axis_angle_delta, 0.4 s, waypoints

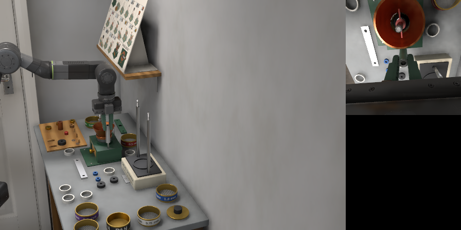R 284 -542 164, 0 1 -100, 56 -83 0, 16. Base. Camera -1303 -1129 989, 89 18 -42, 21 -98 2

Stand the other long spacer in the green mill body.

position: 0.0 0.0 -2.8; rotation: -0.83 -0.55 0.12 0.1; gripper: 0.0
base: 0.0 0.0 0.0
